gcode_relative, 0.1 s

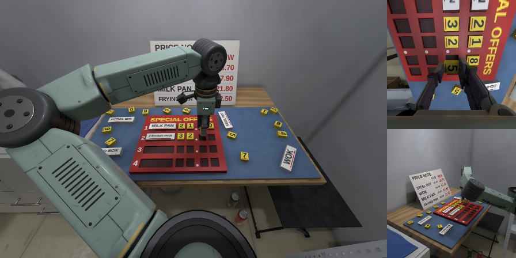R 609 -2 86, 0 0 -100, 100 7 0, 31. Base. Head 4 46. Camera 236 6 461, 69 5 -72, 8 -100 0

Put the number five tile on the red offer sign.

G91 G1 X-0.5 Y0.1 Z-4.5 A0.0 B0.0 C0.0 S0.0
